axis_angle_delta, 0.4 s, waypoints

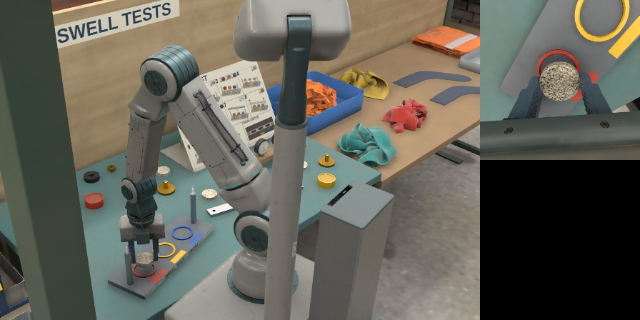R 405 46 901, 0 0 -100, -67 -74 0, 47. Base. Camera -524 888 1967, 51 -68 -53, -80 -61 2

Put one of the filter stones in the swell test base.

position: 0.2 0.1 -1.1; rotation: 0.18 0.28 0.94 0.1; gripper: 3.8
